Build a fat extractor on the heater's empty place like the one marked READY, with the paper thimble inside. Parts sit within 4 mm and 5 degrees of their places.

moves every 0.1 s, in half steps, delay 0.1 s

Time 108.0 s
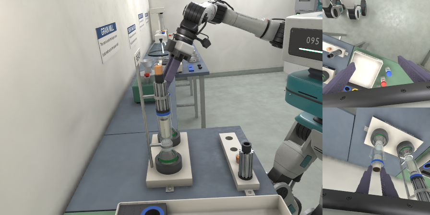C523 R492564442451587488524500403025e553509520 L581544329500600500549500413128e654493339

hold
hold
R500500500500500500510
R500500500500500500509
hold
hold
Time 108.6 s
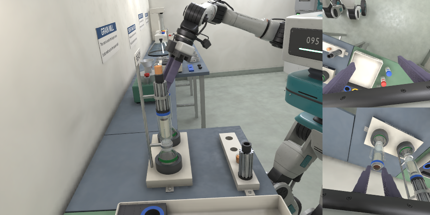C523 R492565442451587488524500403035e553509520 L581544329500600500549500413128e654493339

hold
hold
hold
hold
hold
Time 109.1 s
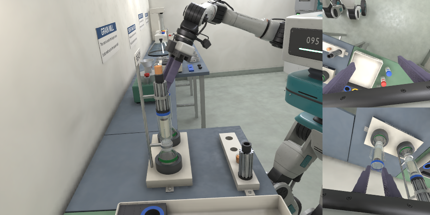C523 R492565442451587488524500403034e553509520 L581544329500600500549500413128e654493339

hold
hold
hold
hold
hold
R513482501
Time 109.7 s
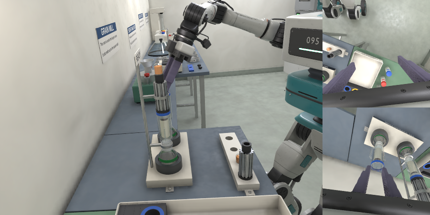C523 R492565442451587488524500403034e553509520 L581544329500600500549500413128e654493339

R530466499500500500503
R547470483500498500500
R560488462500496500507
R570504444500494500500
R575516435500494500507e506486460
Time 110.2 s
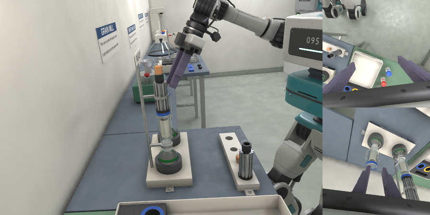C523 R502559438452586487525500403038e555505519 L581544329500600500549500413128e654493339

R575526433500492500500e505488451
R572530433500492500505
R569534433498492499500
R569536433500490497504
R569538433501490498500
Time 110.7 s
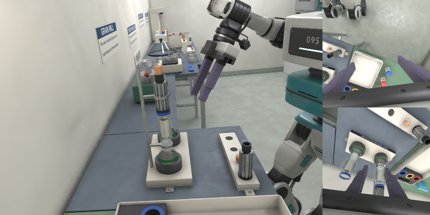C523 R522566420452586484532500405050e556503506 L581544329500600500549500413128e654492339

R569540433500492500504
R568542434500492500500
R567544436498492499503
R567544439498492499500
R563542443499492502500
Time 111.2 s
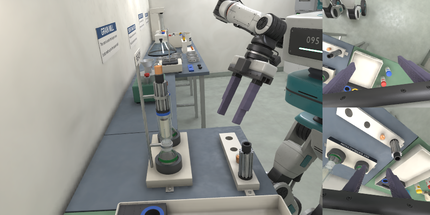C523 R542578402454587480539500408061e559507488 L581544329500600500549500413128e654492339

R549534456
R535524469500498500500
R519512485
hold
hold
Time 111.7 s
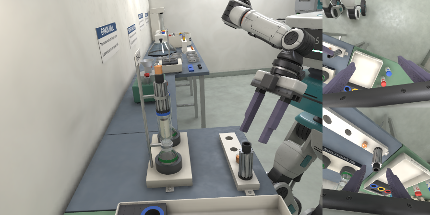C523 R554586391455587479543500410061e564511475 L581544329500600500549500413128e654492339

hold
hold
R487524494498498499496
R475548489498498499491
R471556488500500500500
